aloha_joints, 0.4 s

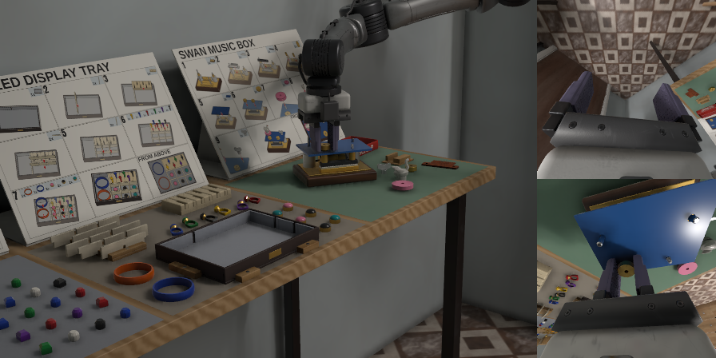R joints 42 72 -43 70 77 -86 152, 465 -656 84, 0 0 -100, -35 93 0, 23. L joints 88 10 -82 91 88 -97 81, 497 -47 232, 0 0 -100, 0 -100 0, 94. Torso joints 368. Base. Camera 1998 -544 479, -95 -14 -29, -14 99 -3
[1.532, 0.168, -1.439, 1.583, 1.534, -1.696, 1.410, 1.00, 0.726, 1.256, -0.749, 1.221, 1.348, -1.493, 2.651, 0.25, 0.368, 0.000, 0.000, 0.000]

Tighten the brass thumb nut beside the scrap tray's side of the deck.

[1.532, 0.168, -1.439, 1.583, 1.534, -1.696, 1.410, 1.00, 0.724, 1.256, -0.747, 1.222, 1.348, -1.493, 2.669, 0.38, 0.368, 0.000, 0.000, 0.000]
